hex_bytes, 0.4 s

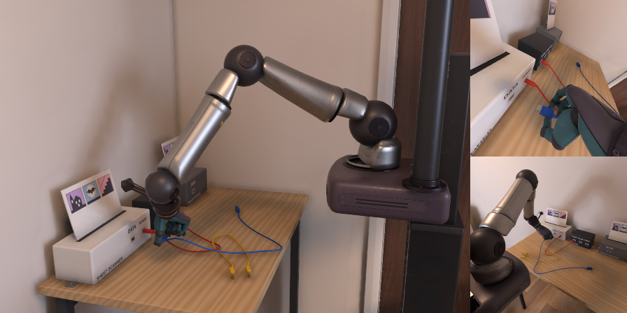R -197 512 1125, -23 97 7, 30 0 95, 4, tips 18 33 106, 19 61 107, 7 45 63, -10 43 55, -22 42 51. Base. Camera 551, 0 24 97, 100 1 0

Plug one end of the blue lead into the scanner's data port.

9A78178D787478E6E1FFF800800800800800800800800800800800800800800800800800800
